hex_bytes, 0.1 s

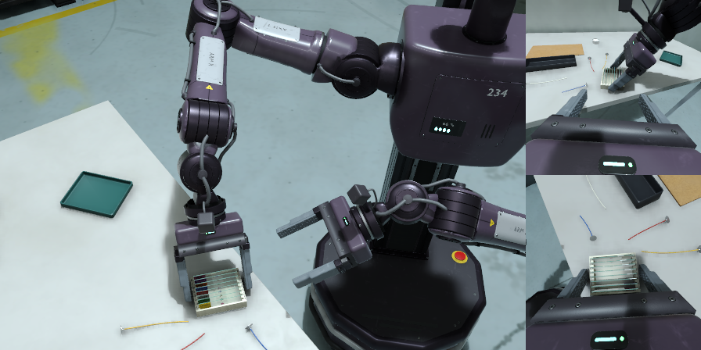R -67 805 520, 14 84 -53, -97 1 -24, 94. L 60 753 550, -89 41 -21, -24 0 97, 95. Camera 826, 1 71 70, 100 -1 0

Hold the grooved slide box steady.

8008008008008008002557F78028D480080080037D
